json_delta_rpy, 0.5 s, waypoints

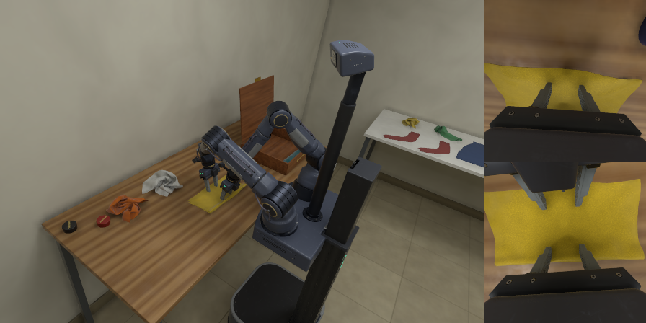R 412 56 22, 24 0 -97, 1 -100 0, 54. L 506 58 22, -24 0 -97, 1 -100 0, 52. Base. Camera -261 1013 1006, 44 -71 -55, -80 -59 11

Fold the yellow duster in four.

{"right": {"position": {"x": 1.2, "y": -0.3, "z": -5.1}, "rotation": {"roll": 0.1, "pitch": -0.1, "yaw": 0.0}, "grip": 0.58}, "left": {"position": {"x": -1.3, "y": -0.3, "z": -7.2}}, "base": {"forward": 0.0, "left": -0.2, "turn_left": 0.0}}
